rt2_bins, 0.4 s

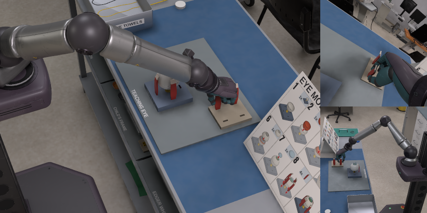R 639 -236 61, 0 13 -99, 100 -2 0, 9, tips 15 28 125, 16 61 126, 6 44 74, -10 40 66, -21 39 60. Base. Camera 33 -1201 1295, 26 61 -75, 92 -39 -1

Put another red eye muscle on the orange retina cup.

0 128 129 140 128 128 128 255 129 136 125 129 120 125 128 128 125 128 128 124 129 129 125 128 128 128
